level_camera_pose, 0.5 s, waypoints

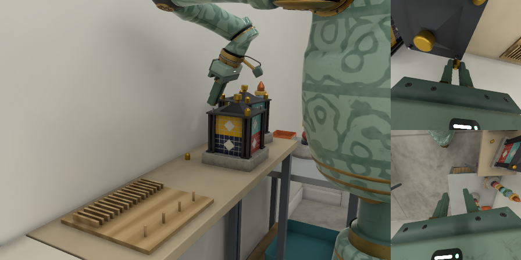R 500 7 1184, -1 100 1, -94 -1 34, 34. L 54 183 1070, -35 92 21, -50 0 -87, 15. Base. Camera 379, 0 25 97, 100 0 0
R625502546499600501406499534034 L514546518465592521450500413015 B500500500

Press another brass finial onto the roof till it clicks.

R625502546500600501406499533034 L514549517466592520449500414000
